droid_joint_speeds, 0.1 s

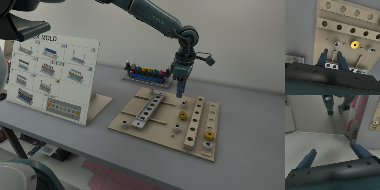R joints -39 137 81 112 -46 100 -110, 317 -153 492, 0 0 -100, 0 100 0, 110. L joints 45 86 -74 90 -93 61 -16, 345 540 72, 0 0 -100, -33 -94 0, 31. Torso joints 494. Base. Camera 246 -42 425, -7 84 -54, 100 8 0

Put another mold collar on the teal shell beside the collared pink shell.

[0.00, 0.00, 0.00, 0.00, 0.00, 0.00, 0.00, 0.00, 0.04, -0.14, 0.04, -0.02, -0.09, 0.08, 0.12, 0.72, 0.000, 0.000, 0.000, 0.00]
